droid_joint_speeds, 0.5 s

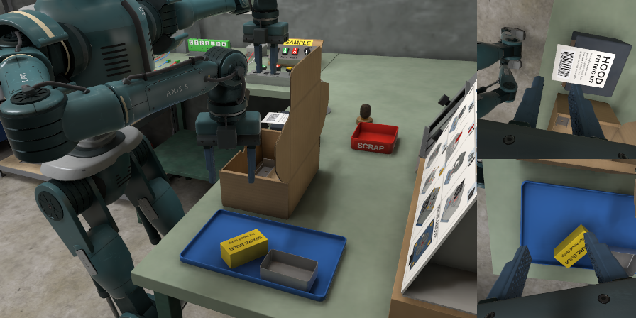R joints 86 42 -84 106 87 -94 -46, 442 -160 139, 0 0 -100, 94 35 0, 62. L joints 92 73 -77 128 -80 102 -33, 336 287 211, 0 0 -100, 100 1 0, 30. Torso joints 431. Base. Camera 775 -797 549, -39 79 -46, 91 42 -5

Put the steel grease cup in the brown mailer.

[-0.05, 0.08, 0.01, -0.64, -0.07, 0.06, -2.08, 0.32, 0.00, 0.00, 0.00, 0.00, 0.00, 0.00, 0.00, 0.73, 0.000, 0.000, 0.000, 0.000]
